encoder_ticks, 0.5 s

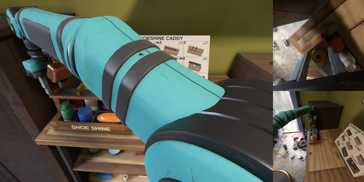R joints -68 30 58 0 91 166, 392 825 964, 0 0 -100, 99 -14 0, 41. Camera 98 366 1245, 77 32 -55, 38 -92 -1
1273,2391,2710,2048,3088,3938,41

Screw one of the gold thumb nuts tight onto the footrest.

1272,2389,2713,2045,3085,3268,41
